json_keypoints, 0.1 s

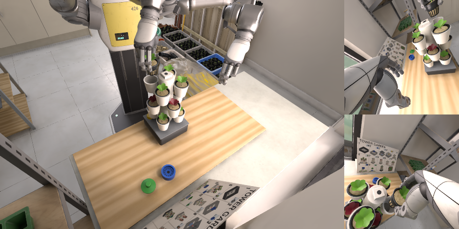R 523 -7 395, 1 0 -100, 79 -62 1, 39, tips 14 21 134, 26 78 136, 7 75 135, -11 46 60. L 604 298 318, 0 0 -100, -67 74 0, 68, tips 12 -9 134, 25 -93 135, 7 -93 135, -11 -44 71. Camera 1094 -166 795, -59 27 -76, 38 92 3
{"right": {"points": [522.4, -7.0, 514.9, 499.8, 10.8, 394.7, 546.4, -25.6, 395.1], "thumb": [13.8, 21.2, 133.7], "index": [25.6, 77.6, 135.6], "middle": [7.1, 75.4, 134.8], "ring": [-10.8, 46.2, 60.4]}, "left": {"points": [604.3, 297.3, 438.5, 574.6, 330.0, 318.7, 633.4, 265.1, 318.3], "thumb": [11.8, -9.0, 133.8], "index": [25.2, -92.7, 135.4], "middle": [7.0, -92.8, 135.3], "ring": [-10.7, -43.6, 71.3]}}

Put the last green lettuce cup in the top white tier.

{"right": {"points": [523.1, -7.2, 489.0, 505.8, 6.5, 369.0, 540.7, -20.7, 369.0], "thumb": [11.8, 32.2, 132.6], "index": [24.7, 70.8, 134.5], "middle": [7.2, 71.1, 133.2], "ring": [-10.8, 45.8, 60.3]}, "left": {"points": [605.0, 296.1, 438.4, 575.2, 329.1, 318.6, 634.1, 264.0, 318.1], "thumb": [11.6, -9.2, 133.8], "index": [25.2, -92.9, 135.4], "middle": [6.9, -93.3, 135.8], "ring": [-10.7, -43.6, 70.7]}}
